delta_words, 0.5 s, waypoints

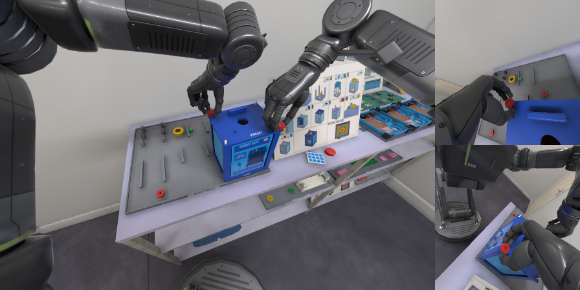R 160 250 309, 2 100 1, -89 2 -45, 25, tips 15 27 124, 23 67 125, 6 67 125, -10 40 66, -21 39 59. L -28 254 380, 1 100 0, 73 -1 -69, 25, tips 15 -27 124, 24 -66 126, 6 -66 126, -10 -41 66, -21 -39 60. Base. Head 12 38. Camera 471, -2 73 68, 100 3 0

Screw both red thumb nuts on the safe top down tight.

R up 1 tipaway 1 cw 30 close 24t503526492i499487497m500486495r500500497l500500498 L up 1 away 1 cw 30 close 23t503474492i498514496m500513495r500500498l500500498 B500500500
